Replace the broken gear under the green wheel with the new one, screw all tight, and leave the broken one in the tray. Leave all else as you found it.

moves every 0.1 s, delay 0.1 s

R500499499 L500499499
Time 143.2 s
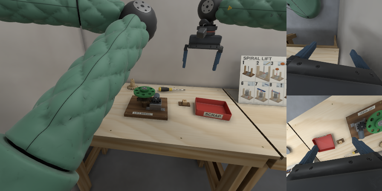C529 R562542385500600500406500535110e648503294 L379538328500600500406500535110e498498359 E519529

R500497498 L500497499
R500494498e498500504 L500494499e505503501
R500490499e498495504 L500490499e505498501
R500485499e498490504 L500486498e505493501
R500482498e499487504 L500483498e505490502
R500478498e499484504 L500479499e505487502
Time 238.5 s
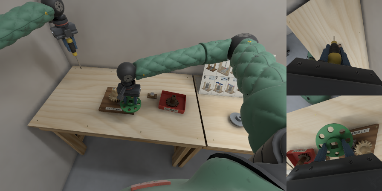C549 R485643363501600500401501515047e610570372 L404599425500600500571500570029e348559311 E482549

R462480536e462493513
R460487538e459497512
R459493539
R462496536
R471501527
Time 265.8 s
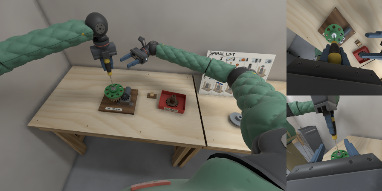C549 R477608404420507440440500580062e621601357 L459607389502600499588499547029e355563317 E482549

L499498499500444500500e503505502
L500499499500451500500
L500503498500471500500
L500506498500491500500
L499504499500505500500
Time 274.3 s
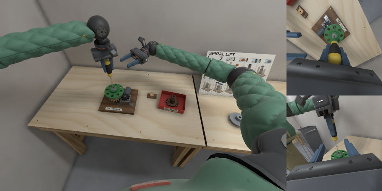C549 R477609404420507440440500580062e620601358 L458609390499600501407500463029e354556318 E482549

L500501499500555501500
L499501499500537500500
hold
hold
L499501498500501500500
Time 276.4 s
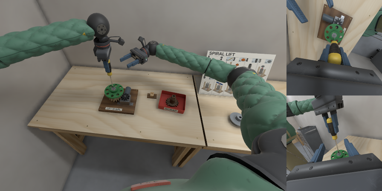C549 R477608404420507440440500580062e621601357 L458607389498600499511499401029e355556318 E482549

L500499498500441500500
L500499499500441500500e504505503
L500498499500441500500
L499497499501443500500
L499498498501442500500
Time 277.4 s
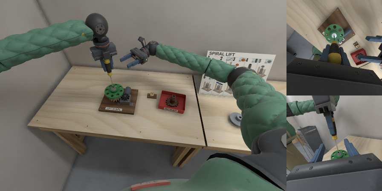C549 R477609404420507440440500580062e621601357 L459608389502600499583499555029e354560318 E482549

L499498498500443500500
L499500498500450500500
L499503499500470500500
L499506499500490500500
L499503499500505500500
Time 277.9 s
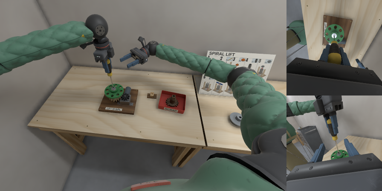C549 R477609404420507440440500580062e621601357 L459609389502600500521499598029e354562317 E482549

L500501498500516500500
L500501498500534500500
L500501498500550500500
L499501498500558500500e503497503
L499501498500559500500
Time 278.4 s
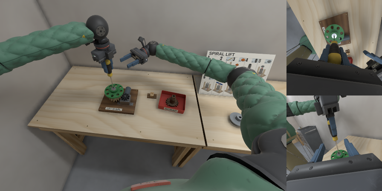C549 R477609404420507440440500580062e620601358 L459609389501600499567500574029e354562318 E482549

L499501498500560500500
L499501498500559500500
L499501498500559500500
L499501498500558500500
L499501498500560500500
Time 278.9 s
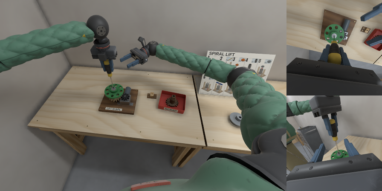C549 R477609404420507440440500580062e620601357 L459609389500600498598499480029e354559318 E482549

L499501498500559500500
L499501498500560500500
L499501499500560500500
L499501499500559500500e503497503
L499501499500559500500
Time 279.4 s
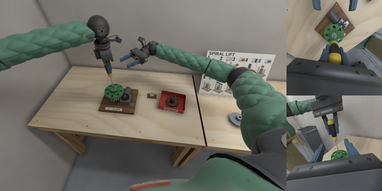C549 R477609404420507440440500580062e620601358 L458609390499600499533499406029e355558318 E482549

L500501498500559500500
L500501498500559501500
L500501498500558500500
L499501499500560500500
L499501499500559500500
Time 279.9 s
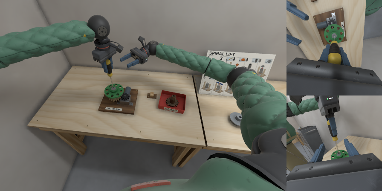C549 R477608404420507440440500580062e620601358 L458609390498600501436499423029e355555318 E482549

L499501499500560500500
L500501498500559500500e501499501
L500501498500560500500
L500501498500553500500
L499501499500534500500
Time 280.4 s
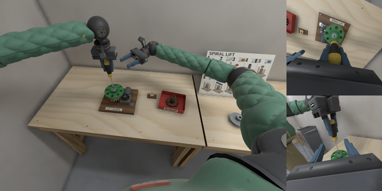C549 R477609404420507440440500580062e620601358 L459610390499600502401499515029e354554318 E482549

hold
hold
L499500498
L499496498
L499493498500497500500
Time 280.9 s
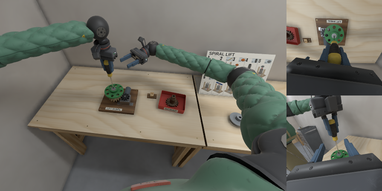C549 R477609404420507440440500580062e620601357 L459609390500600502406499534029e354554318 E482549

L499492499500478500500
L500495498501457500500
L500498498501445500500
L499498498500443500500e506504505
L499498499500442500500
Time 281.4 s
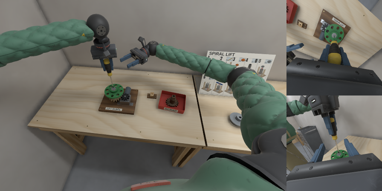C549 R477609404420507440440500580062e621601357 L459608389499600502403499474029e354554318 E482549

L499498498500443500500
L499499498500443500500
L499499498500443500500e505505504
L500498498500442500500
L500498498501442500500
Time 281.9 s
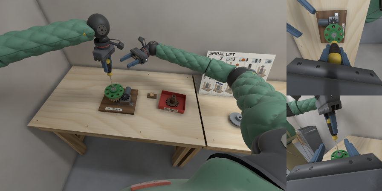C549 R477609404420507440440500580062e621601357 L458608389498600499471499404029e355555318 E482549

L500498498501442500500
L500498498500441500500e504506503
L500499498500442500500
L500499498500442500500
L499499498500442500500e501505501
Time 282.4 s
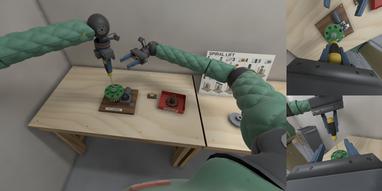C549 R477609404420507440440500580062e620601357 L459608389499600498568499427029e355556318 E482549

L499499499500447500500
L499502499500464500500
L500505499
L500505498500503500500
L500502498500513500500
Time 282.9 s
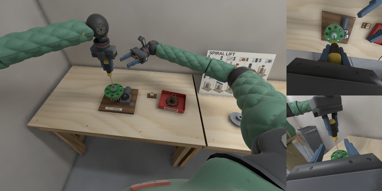C549 R477608404420507440440500580062e621601357 L459609389500600498598499479029e354557318 E482549

L500500498500531500500
L499500498500548500500
L499500498500558500500
L499500499499559500500
L499501499499560500500e505500504
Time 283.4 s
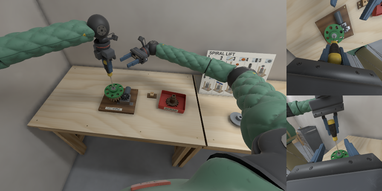C549 R477608404420507440440500580062e620601357 L458609389499600499561500420029e355556318 E482549

L499501498500559500500
L499501498500560500500
L499501499500559500500
L499500499499545500500
L499500499500524500500
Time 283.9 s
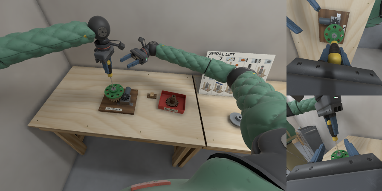C549 R477609404420507440440500580062e620601358 L458610390498600500465499406029e355556319 E482549

L499500498500509500500
hold
hold
L500500498500504500500
L500499498500502501500
L500496498
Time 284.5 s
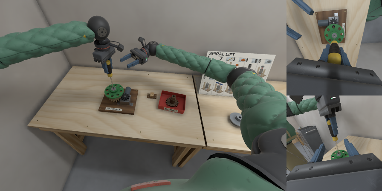C549 R477609404420507440440500580062e620601357 L458610390498600501457500410029e354556318 E482549

L500492498
L499489498500507500500
L499486498500515500500
R493497492 L500481498500525500500
R485497484 L501476498500534500500e504488504
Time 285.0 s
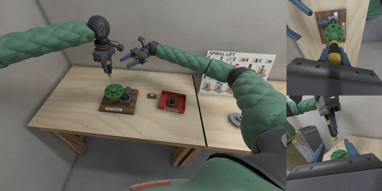C550 R477609403420507440440500580062e621601356 L458609389497600501453499412030e355555317 E482549

R475498476 L501473497500534500500
R469498471501500500500 L500472497500528500500
R467497471 L499483497499517500500
R468501474e477507508 L499501499
R473502482e480505507
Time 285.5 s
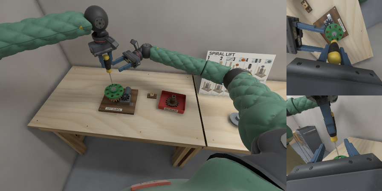C549 R465608394420507440440499580062e616604359 L458601389498600503419500442033e354549318 E482549

R481500488500500499460e485504505
R491499492501500499460e490504503
R497498495501500500460e493503502
R500497496500500500463
hold
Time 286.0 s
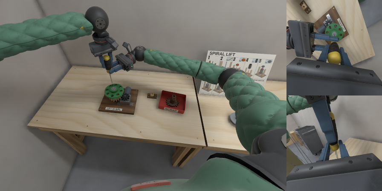C550 R457609388421508440440499580027e613604360 L459602389498600502418499443033e355550318 E482549

R499498499500500500500
hold
hold
hold
L500498498500500500529
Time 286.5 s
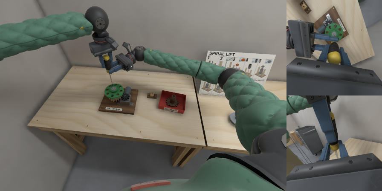C549 R457608388421508440439499580027e612604360 L459602390498600502418499443033e355550318 E482549

hold
hold
L499499498
hold
L499491498
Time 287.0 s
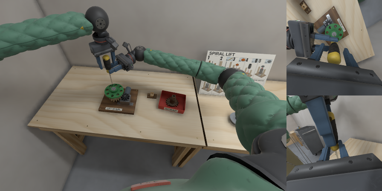C549 R457608388421508440440499580027e612604360 L459602390498600502418499443062e355550318 E482549

L500478499
L500462499
L500452498500500500528
L499452498
L499460498
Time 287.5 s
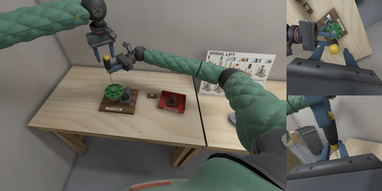C549 R457608388421508440440500580027e612604360 L459589389498600502418499443062e355544318 E482549

R505500506504503495500 L499476498
R513501519509506488500
R524504534514510479500 L499497499
R532507544518513472500
R539513551520515467500
